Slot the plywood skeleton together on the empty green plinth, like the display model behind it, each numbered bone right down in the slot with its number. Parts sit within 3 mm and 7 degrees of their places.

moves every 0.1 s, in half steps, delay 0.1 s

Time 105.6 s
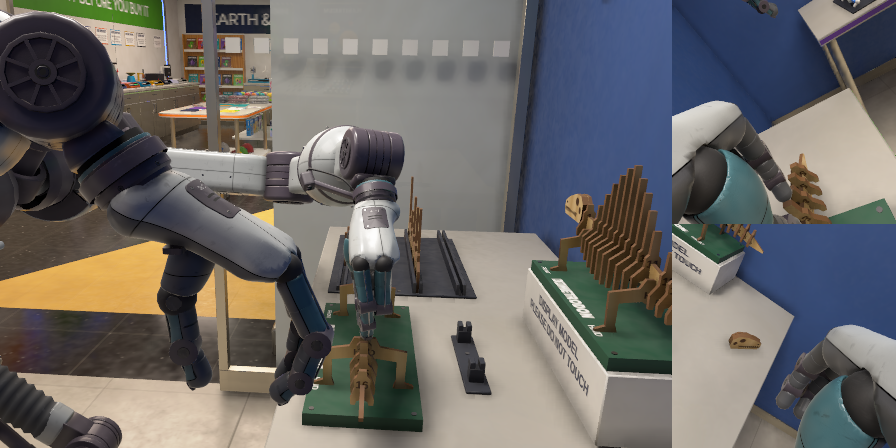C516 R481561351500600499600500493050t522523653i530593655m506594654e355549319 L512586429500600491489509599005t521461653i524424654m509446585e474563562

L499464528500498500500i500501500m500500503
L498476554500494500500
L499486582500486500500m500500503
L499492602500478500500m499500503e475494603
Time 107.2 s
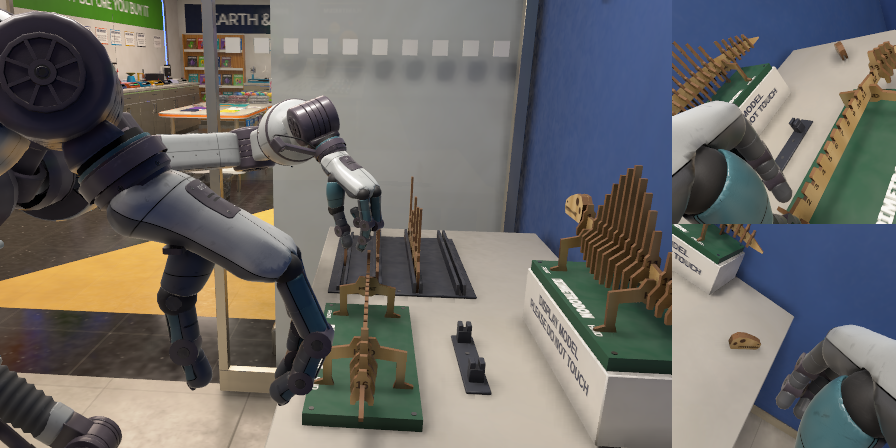C516 R481561351500600500600500493050t522523653i530593655m506594654e355548319 L510580502505600493425508566004t521460653i524425655m509446593e442557628

L498506608502466501500e433494558
L498508608502466501500e434496552
L497508608502464501500e433496549
L497510608502464501500e436494542
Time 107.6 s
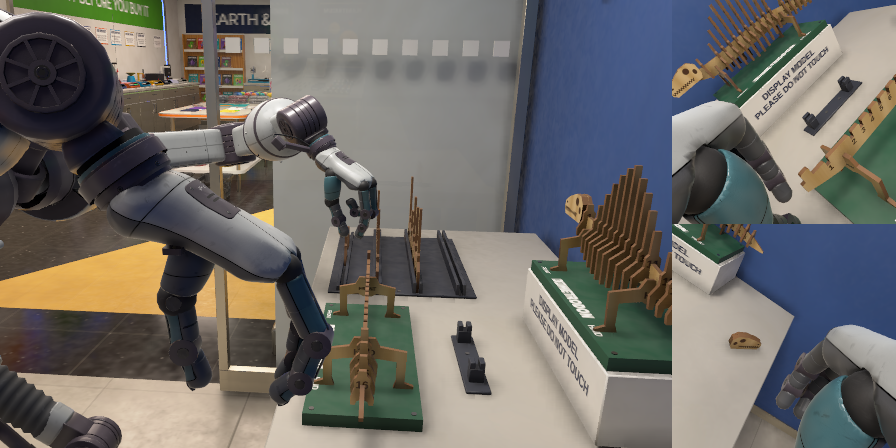C516 R481561351500600500600500493050t522523653i530593655m506594654e355548319 L509582529506600495409508541004t521460653i524425655m509446593e427556641

L497512608502464501500e434496541
L498512608502464501500e436494536
L498514608502464501500
L497518608502464501500
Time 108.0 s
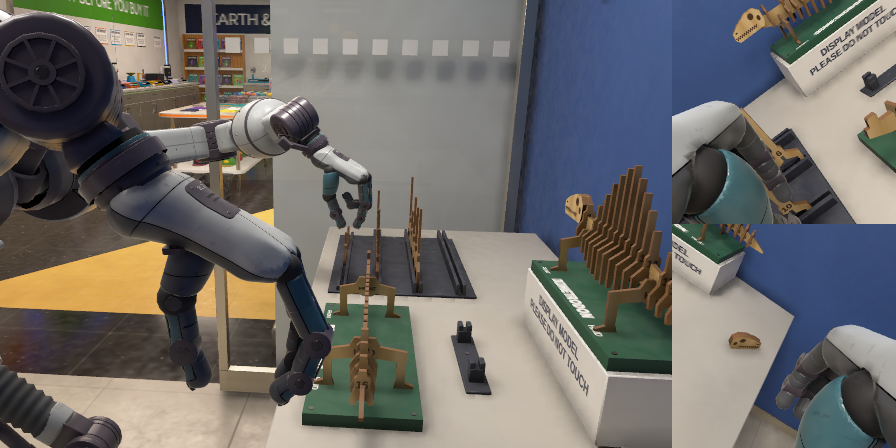C516 R481561351500600499600500493050t522523653i530593655m506594654e355548319 L508584550507600497402507518004t521460653i524425655m509446593e412555650

L497522606502468501500
L499526602502472501500
L498536589502480501500
L498542569502490501500
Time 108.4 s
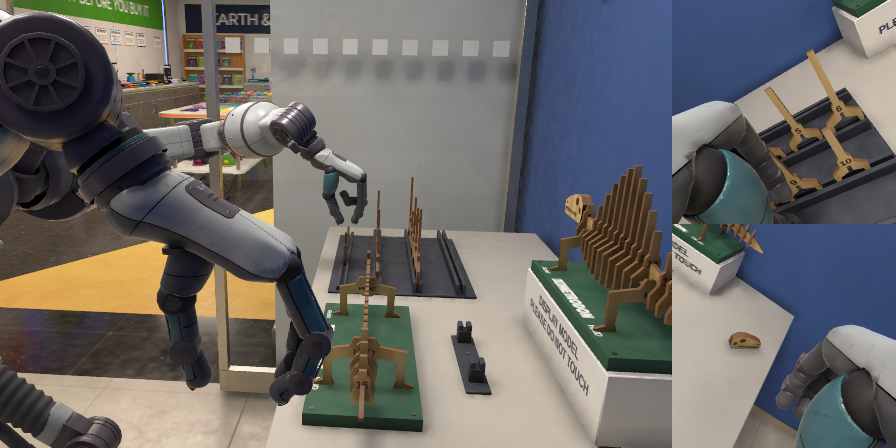C516 R481561351500600499600500493050t522523653i530593655m506594654e355548319 L508588573506600499400506493004t521460653i524425655m509446593e398555656

L498542539502496501500
L499538513
L502532501
L501528498
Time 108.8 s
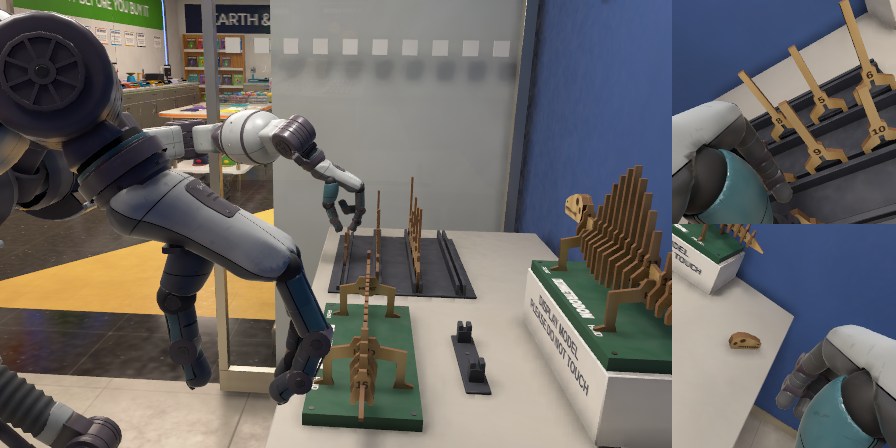C516 R481561351500600499600500493050t522523653i530593655m506594654e355548319 L507597586506600500401506486004t521460653i524425655m509446593e392556659

L500516500
L500506500
hold
hold
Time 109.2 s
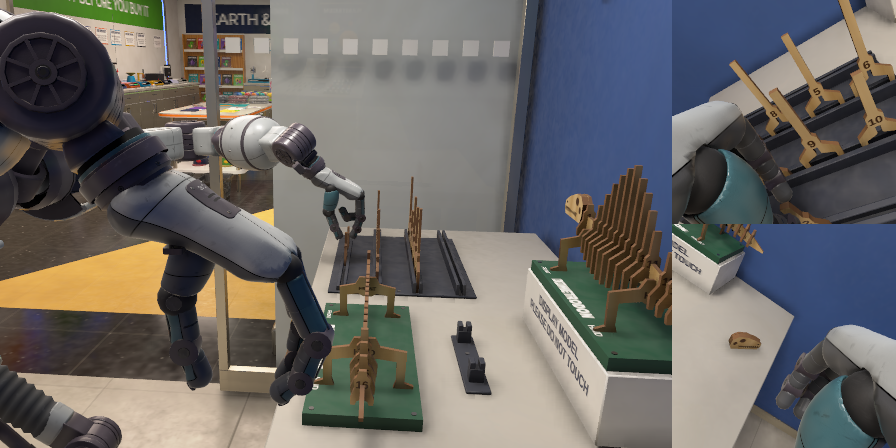C516 R481561351500600499600500493050t522523653i530593655m506594654e355548319 L508601586506600500401506486004t521460653i524425655m509446593e391556659

hold
Lt500498500i500502500
L498500499t500496500i500503500
Li500503500
Lt500496500i500504500
Lt500497500i500504500
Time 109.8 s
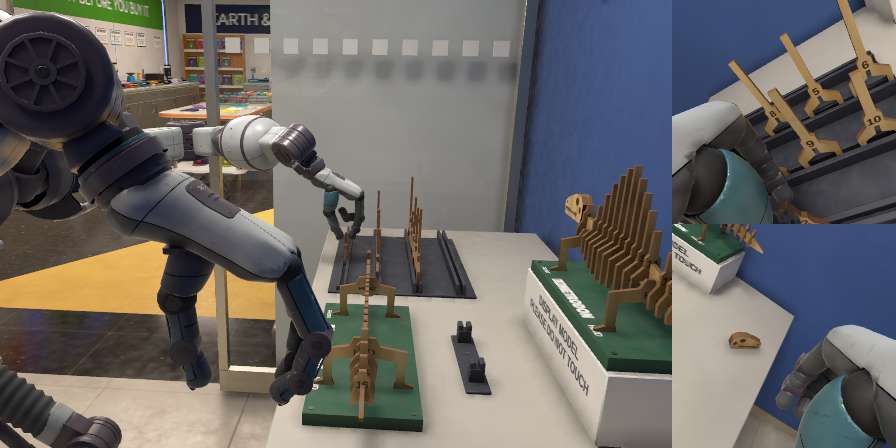C516 R481561351500600499600500493050t522523653i530593655m506594654e355548319 L507601585506600500401506486000t521457653i524427655m509446593e391556659

Lt500497500i500504500
Lt500497500i500504500
Lt500499500i500501500
Lt501496498i501504498m500500498
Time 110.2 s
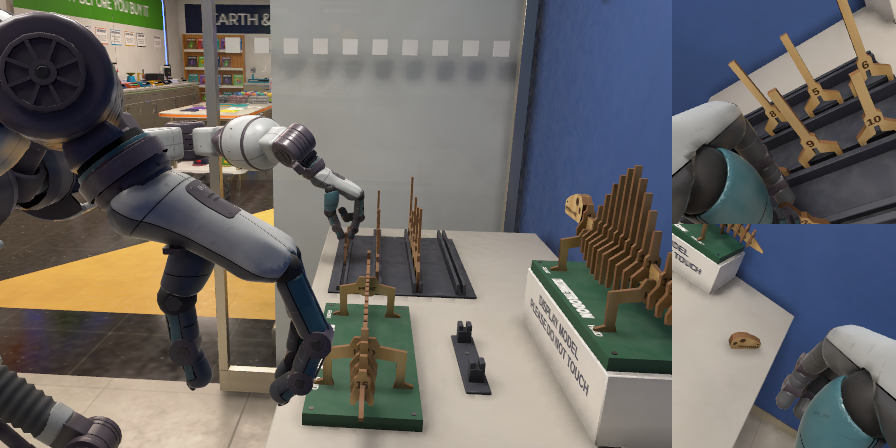C516 R481561351500600499600500493050t522523653i530593655m506594654e355548319 L507601585506600500401506486000t521454653i524430655m509446593e391556659

Lt501493498i501507497m500501496
Lt501493498
L500498500i501507498m500500496
L500492500m500500496
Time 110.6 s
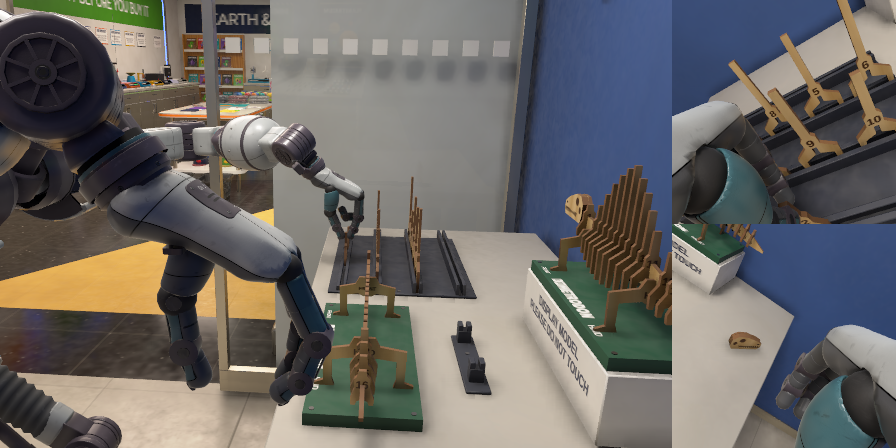C516 R481561351500600499600500493050t522523653i530593655m506594654e355548319 L507602585506600500401506486000t521453653i525431654m509447590e391556659

L500486500m500500496
L500478500m500500496
L500472500
L500458496m500500496e507488499
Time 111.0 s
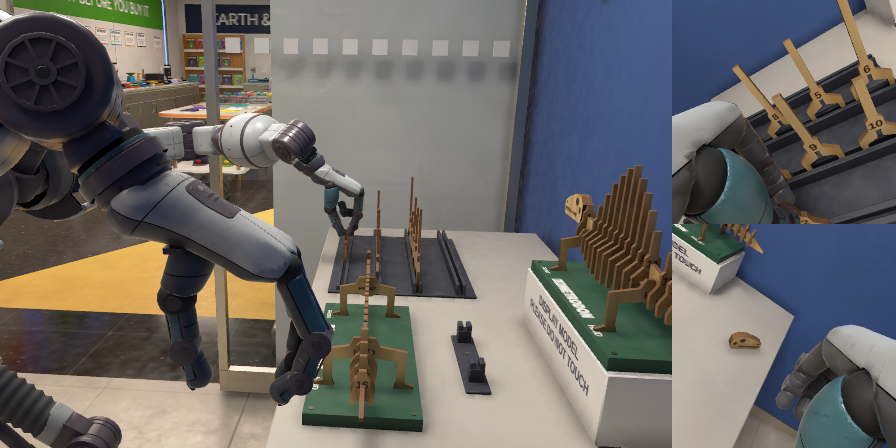C516 R481561351500600499600500493050t522523653i530593655m506594654e355548319 L507599585506600500401506486000t521453653i525431655m509447585e392556659

L500444489500502500500e512484497
L502430475500508500500
L503426453500516500500m500499498
L502430431500522500500
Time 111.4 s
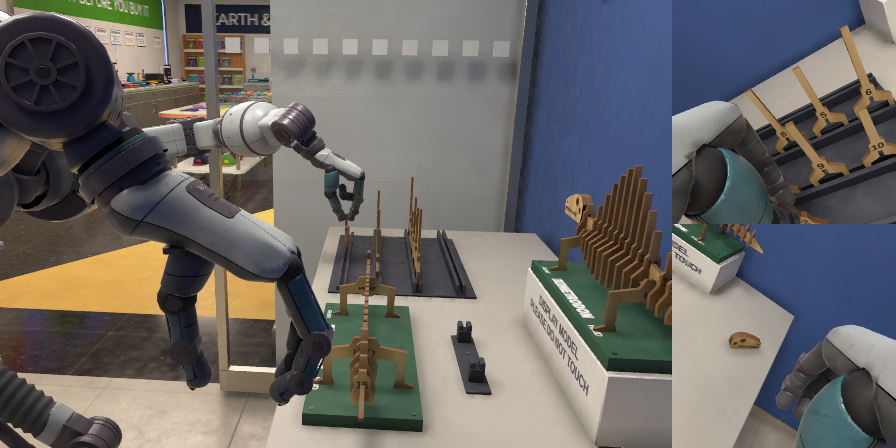C516 R481561351500600499600500493050t522523653i530593655m506594654e355549319 L508587583506600500401506489000t521453653i525431655m509447581e394553658

L502438416500528500500
L504448406500532500500m500498498
L504458401499532502500e566490470
L503466399499532502500e567490466
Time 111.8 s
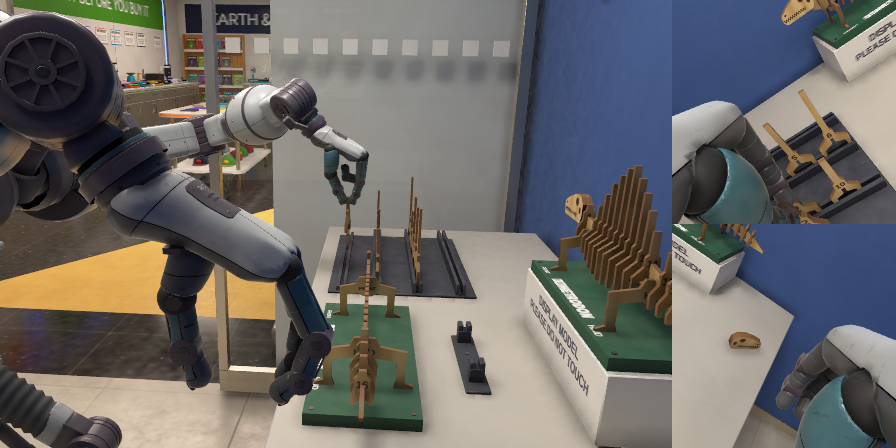C516 R481561351500600499600500493050t522523653i530593655m506594654e355549319 L508575568507600499400507506000t521453653i525432655m509446580e406552653

L504470397498534499500e566494463
L503476394498534499500e568498460
L503480392498534499500e567496457
L503482392498534499500e570498450
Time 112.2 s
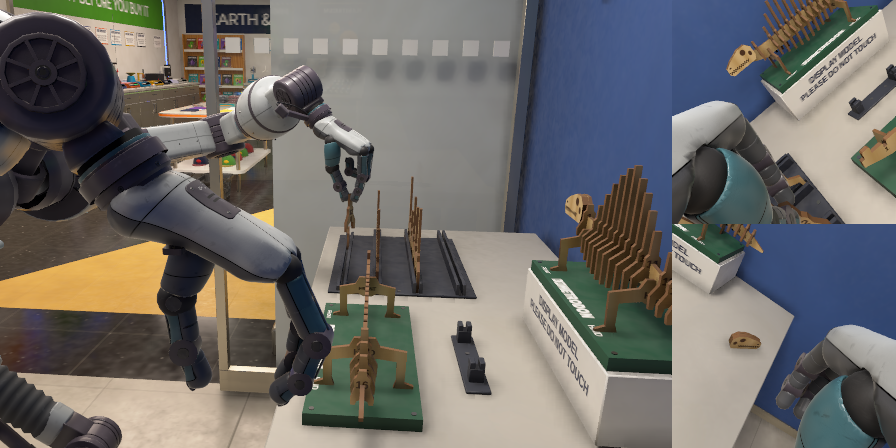C516 R481561351500600499600500493050t522523653i530593655m506594654e355549319 L508567543506600498406506533000t521453653i525432655m509444578e421551645

L504486395498532499500e570498445
L503488392499532502500e568496445
L503490392497534501500e566494439
L503490392498534499500
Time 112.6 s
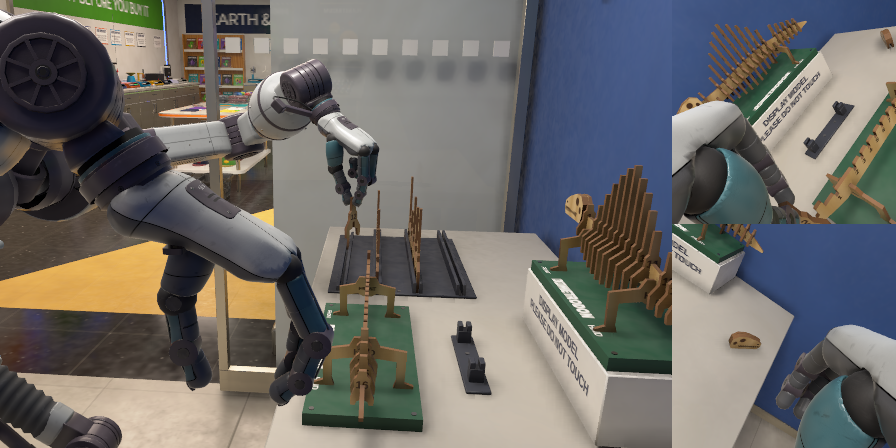C516 R481561351500600499600500493050t522523653i530593655m506594654e355549319 L509563520505600496417506555000t521453653i525432655m509444578e436549633

L503492392498532499500
L503492392498532499500
L503496392498534499500e560502422
L503496392498534499500e557500420
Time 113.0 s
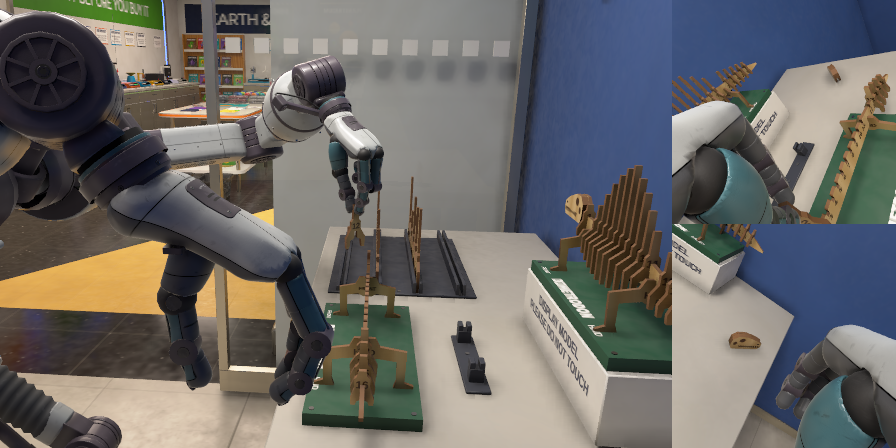C516 R481561351500600499600500493050t522523653i530593655m506594654e355548319 L510561496504600494433507574000t521453653i525432655m509444578e451550618

L503498392498532499500e552498416
L502498392498532499500
L502502392498534499500
L503512392498534499500
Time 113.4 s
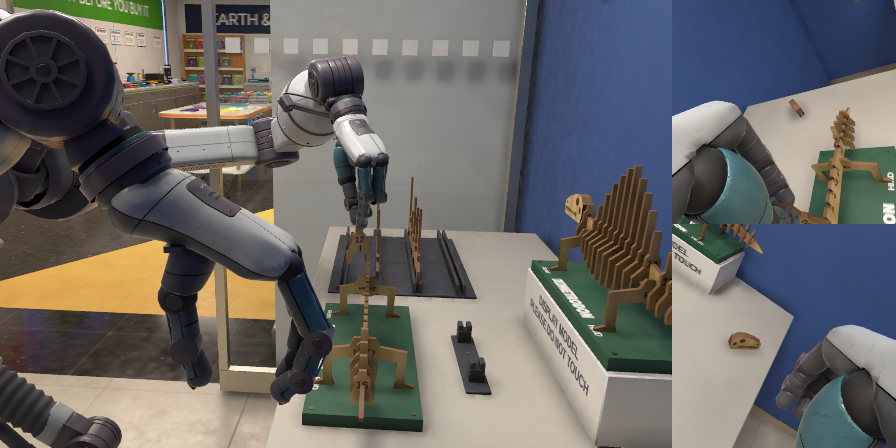C516 R481560351500600499600500493050t522523653i530593655m506594654e355548319 L511561472502600493454507588000t521453653i525432655m509444578e463549599

L504514391498532499500e540510404
L504522395498530499500e533508403
L502528400498528499500e527516409
L500540415498522499500
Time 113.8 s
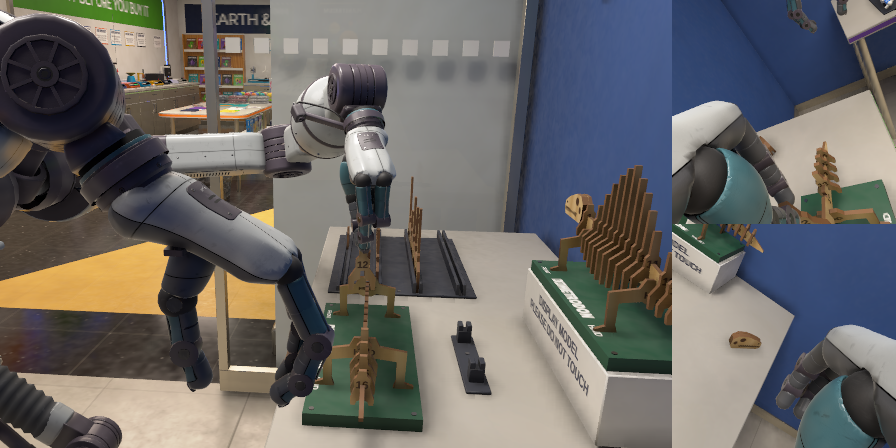C516 R481561351500600499600500493050t522523653i530593655m506594654e355549319 L511564449501600493477507597000t521453653i525432655m509444578e471552578

L500558435500514500500
L503556458499508497500
L502546481
L500528496498500499500
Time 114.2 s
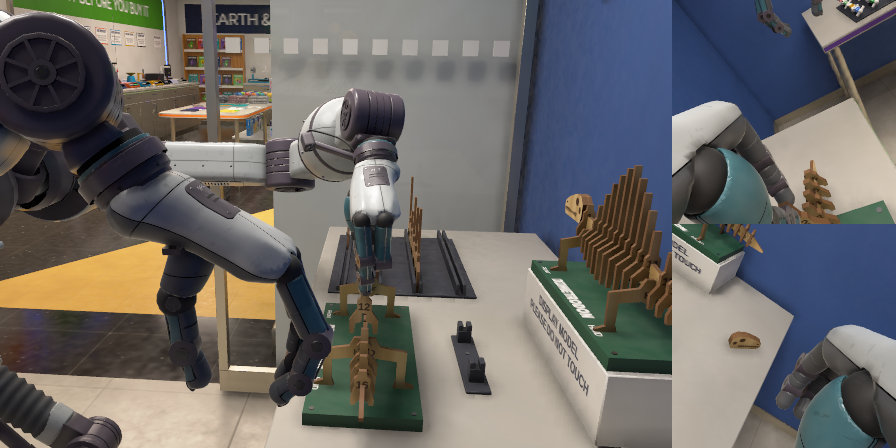C516 R481561351500600499600500493050t522523653i530593655m506594654e355549319 L512575434500600493489507599000t521453653i525432655m509444578e474558564

L499512502
L499504502
hold
hold
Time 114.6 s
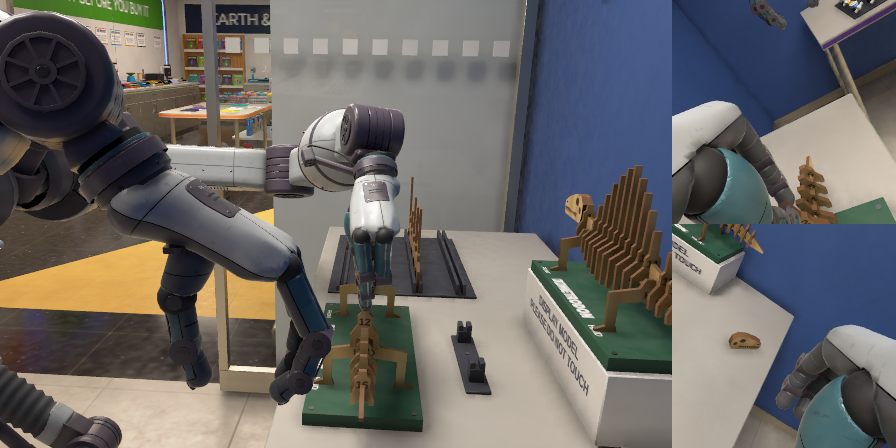C516 R481561351500600499600500493050t522523653i530593655m506594654e355549319 L512578434500600492489508599000t521453653i525432655m509444578e474560565

hold
L500502500503500499500
L500508500503498499500
L499514497503498499500
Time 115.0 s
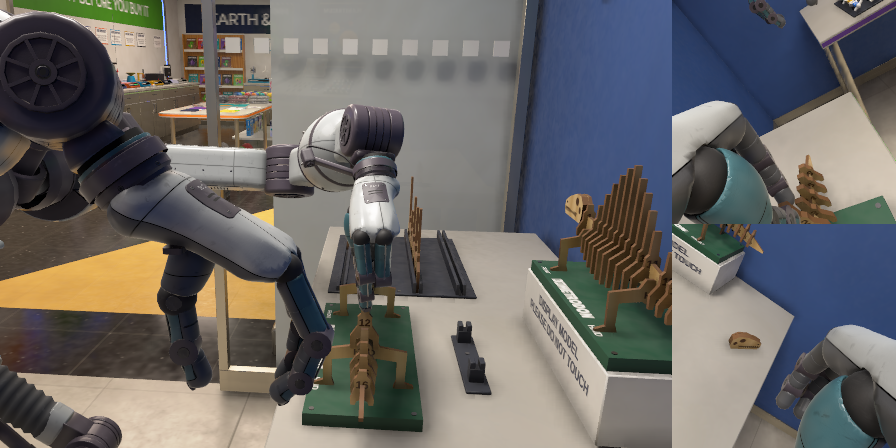C516 R481561351500600499600500493050t522523653i530593655m506594654e355549319 L512579434500600493489507599000t521453653i525432655m509444578e474560564

L500518500e499500502
L500518500
L500518500
L500518500
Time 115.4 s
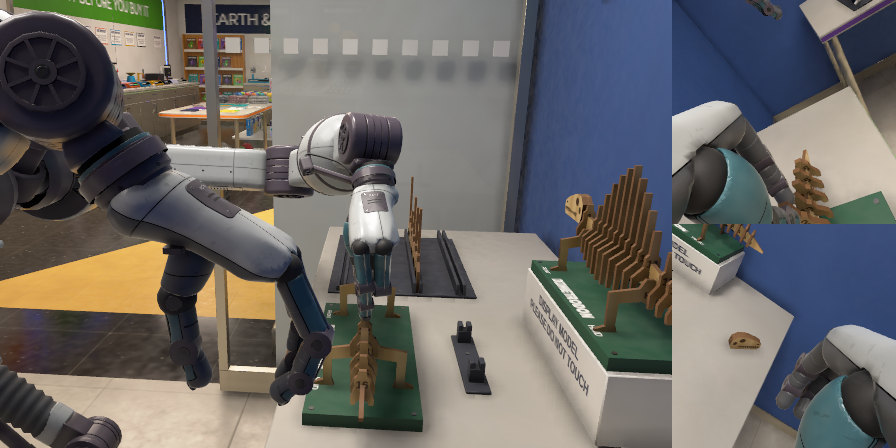C516 R481561351500600499600500493050t522523653i530593655m506594654e355548319 L512583434501600494488506599000t521453653i525432655m509444578e474561565

L500514500
L500510500
hold
hold
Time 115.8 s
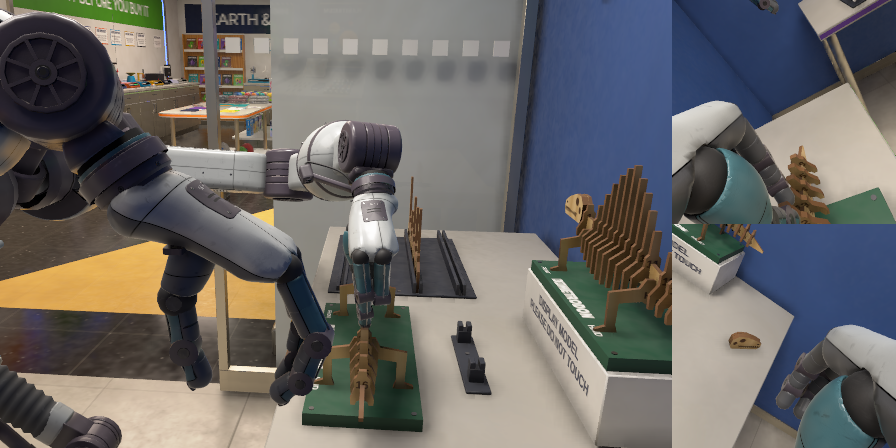C516 R481561351500600499600500493050t522523653i530593655m506594654e355548319 L512585434501600494488506599000t521453653i525432655m509444578e474563565

hold
Lt500497499i500503499
L499500502t500501500i500501500
Li500499500
hold
L501498503t500501500i500499500
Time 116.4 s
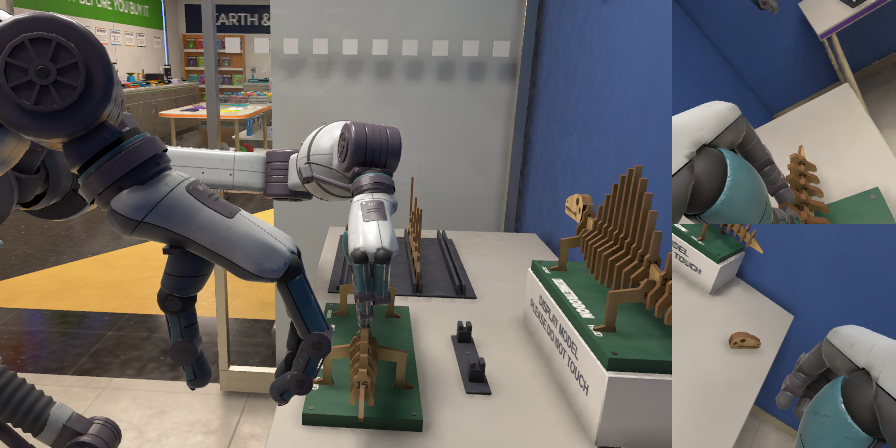C516 R481561351500600499600500493050t522523653i530593655m506594654e355548319 L512585434501600494488506599000t521455653i524431655m509444578e474563565

Li500498500
L501498503t500504500i499496500
L500498504t500503500
L501496503m500500502
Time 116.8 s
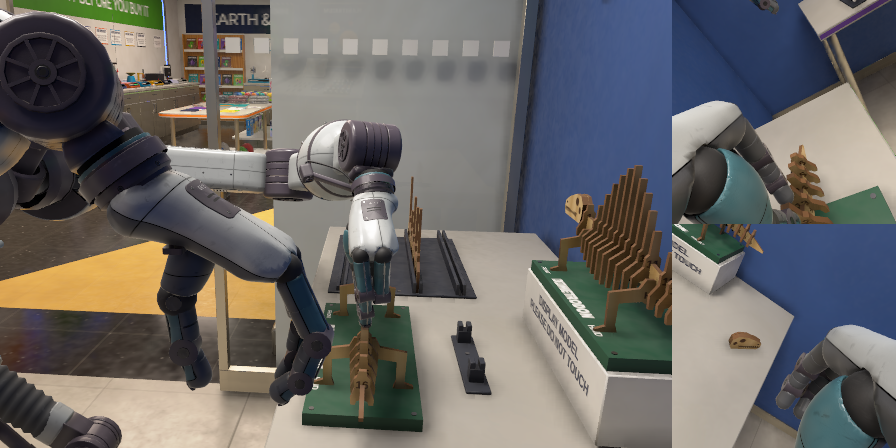C516 R481561351500600499600500493050t522523653i530593655m506594654e355548319 L512585434501600494488506599001t521457653i524428655m509444578e474563565

L499492502i500498500m500503506
L500478500m500504508
L500464504t500501500m500500507
L503462523500498500500m500500505
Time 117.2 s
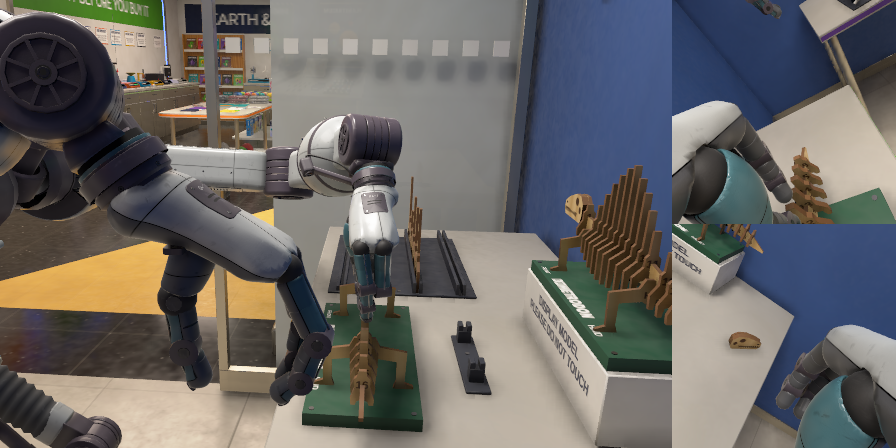C516 R481561351500600499600500493050t522523653i530593655m506594654e355548319 L512583435501600494488507599002t521458653i524425655m509447583e474562566

L505470548500496500500e492482542
L508478578500490500500m500500503e485486570
L510484598500482500500m500500503e477492588
L510490607499474502500e470494598
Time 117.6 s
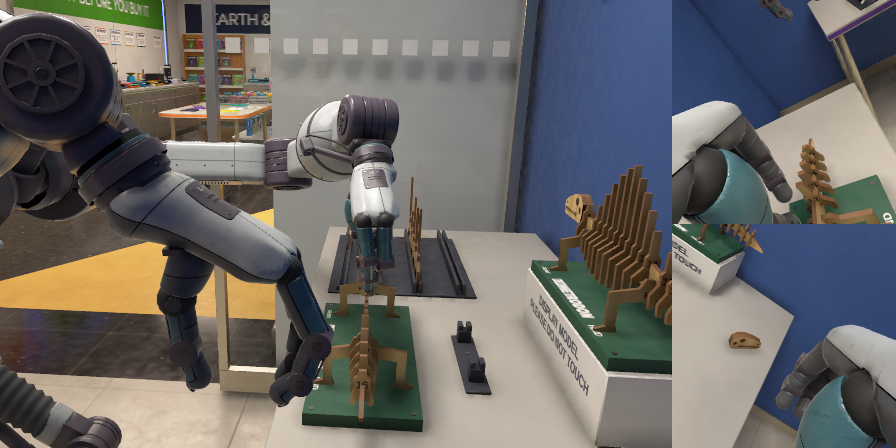C516 R481561351500600500600500493050t522523653i530593655m506594654e355548319 L513576444501600494484506599003t521459653i524425655m509446589e472558574

L510494607499470502500m499500503
L510496607500468500500
L511496605502468501500m500499502
L511498605502468501500e453492587
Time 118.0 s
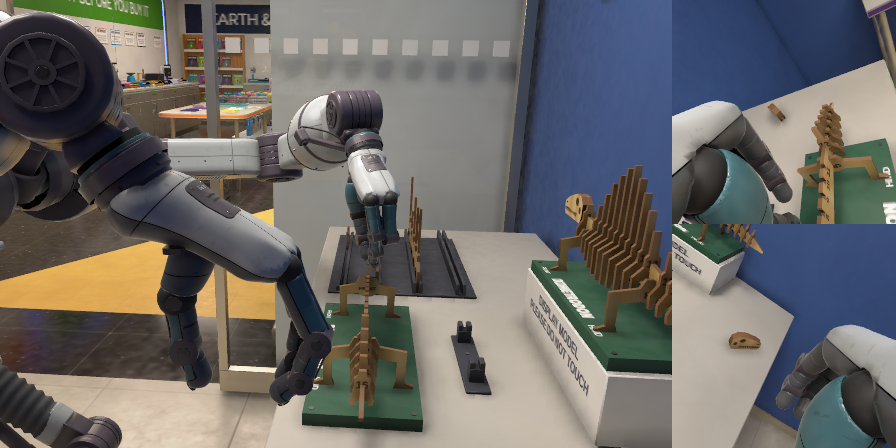C516 R481561351500600500600500493050t522523653i530593655m506594654e355549319 L515574470503600493461507592003t521459653i524425655m508446592e465557595

L510500607500468500500e451490583
L510498607500468500500e447492582
L510500607501468503500e448496573
L511500605502466501500e449496567
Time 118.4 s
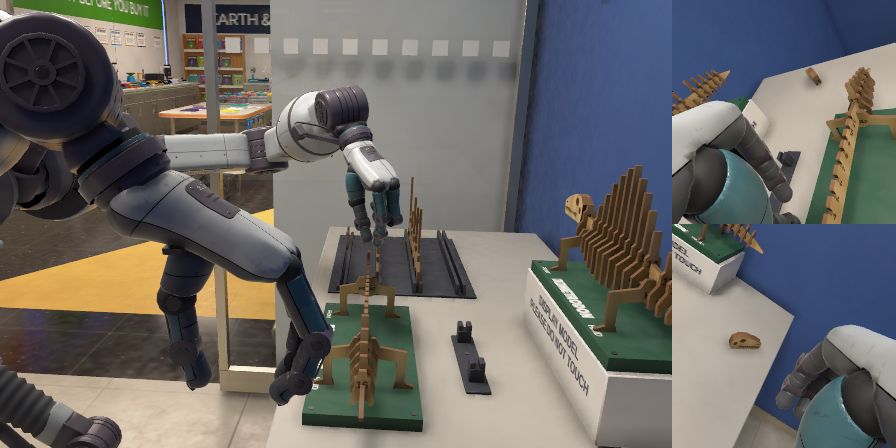C516 R481561351500600499600500493050t522523653i530593655m506594654e355548319 L517574491504600494442507581003t521459653i524425655m509446593e454556613

L511502605502466501500e445496566
L511500605502468501500e445494561
L510500607500468500500e441494559
L510502607500468500500e444498552
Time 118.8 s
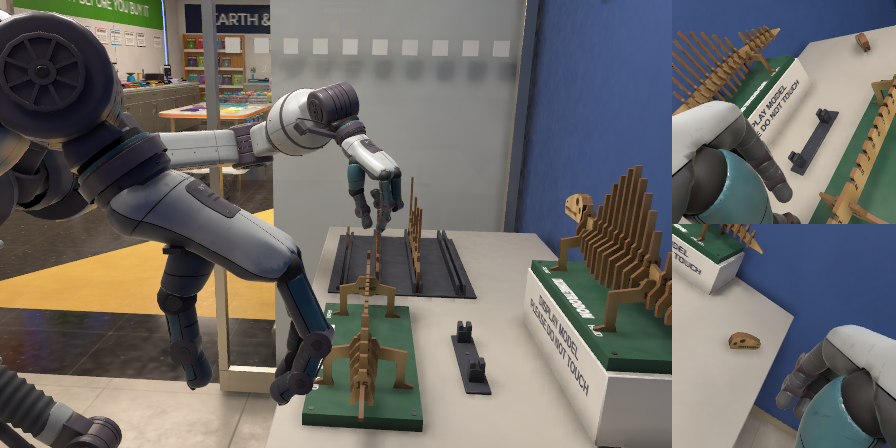C516 R481561351500600499600500493050t522523653i530593655m506594654e355548319 L520574517505600495422507562003t521459653i524425655m509446593e442555628

L510498607502468501500e447494547
L511500605502468501500e445494546
L511500605502468501500e447492540
L511502605502468501500e449494537
